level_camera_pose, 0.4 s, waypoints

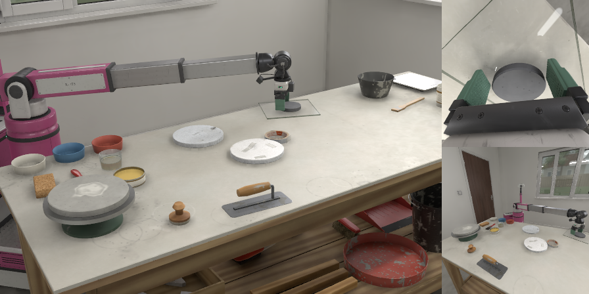R 228 796 2303, 0 100 0, 27 0 96, 94. Camera 822, -2 39 92, 100 4 0
R557699826500600500527500596094

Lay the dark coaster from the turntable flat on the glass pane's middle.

R557684826
